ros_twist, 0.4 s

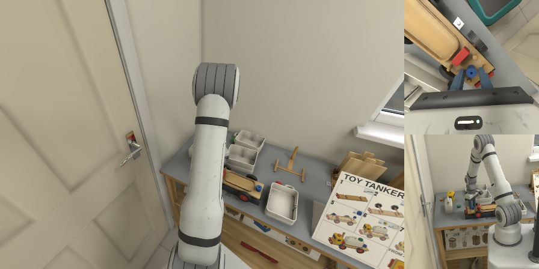R 290 -408 845, 0 0 -100, 51 86 0, 33. Base. Head -51 39. Camera -23 84 1533, 49 -60 -63, -78 -63 0

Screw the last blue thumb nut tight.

twist: {linear: {x: 0.000, y: 0.000, z: -0.001}, angular: {x: 0.01, y: 0.00, z: 2.21}}
gripper: {position: 0.033}
cmd_vel: {linear: {x: 0.000, y: 0.000}, angular: {z: 0.000}}
head: {pan: 0.00, tilt: 0.00}
